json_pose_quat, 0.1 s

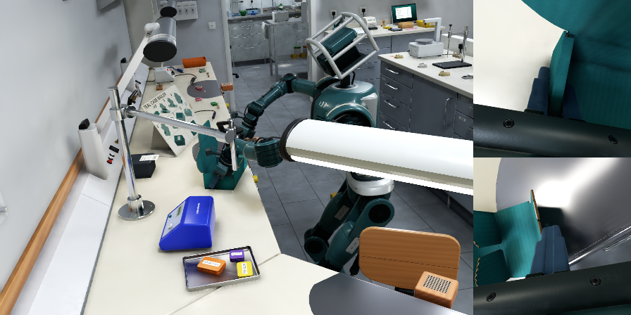R 493 -214 934, 49 12 -86, -19 -95 -24, 0. L 576 77 897, 54 -9 -84, -18 -98 -1, 10. Base. Camera 300 1734 1715, 9 -92 -39, -99 -6 -8
{"right": {"position": [0.493, -0.214, 0.934], "rotation": [0.094, -0.957, 0.125, -0.245], "gripper": 0.000}, "left": {"position": [0.576, 0.077, 0.897], "rotation": [0.023, 0.955, -0.087, 0.282], "gripper": 0.010}, "base": [0.000, 0.000, 0.000]}

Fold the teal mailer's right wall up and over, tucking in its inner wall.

{"right": {"position": [0.498, -0.192, 0.926], "rotation": [0.103, -0.955, 0.127, -0.246]}, "left": {"position": [0.576, 0.076, 0.890], "rotation": [0.018, 0.953, -0.086, 0.289], "gripper": 0.008}}
